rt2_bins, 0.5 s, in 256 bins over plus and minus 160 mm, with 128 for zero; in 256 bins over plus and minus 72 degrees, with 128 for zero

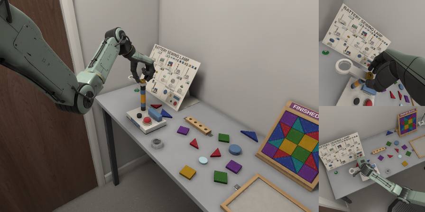R 724 107 224, 2 -2 -100, 89 -45 3, 29, tips 19 32 148, 31 80 150, 8 81 150, -14 49 77. Base. Camera -82 -475 704, 72 43 -54, 52 -85 2

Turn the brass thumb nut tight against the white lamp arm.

0 128 127 128 128 128 196 193 128 128 128 128 127 128 128 128 128 128 128 129 128 128 128
